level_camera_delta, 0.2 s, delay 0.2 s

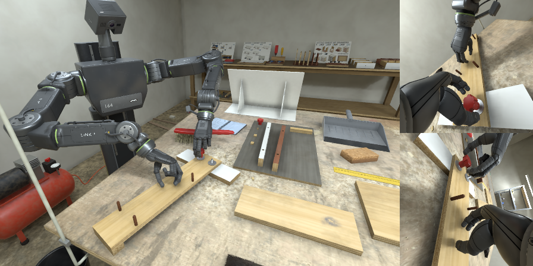R -111 431 513, 11 89 -44, 98 -1 22, 28, tips 12 19 104, 20 59 106, 6 60 105, -8 34 56, -18 33 50. L -11 409 669, 0 100 0, 22 0 98, 46, tips 13 -10 104, 20 -69 106, 6 -69 106, -9 -34 56, -18 -33 50. Base. Camera 476, -1 45 89, 100 3 0

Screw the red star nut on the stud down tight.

R500507500500500501506t500500500i504513501m500500500r500500500l500500500 L511500480500500500500t500500500i500500500m500500500r500500500l500500500 B500500500
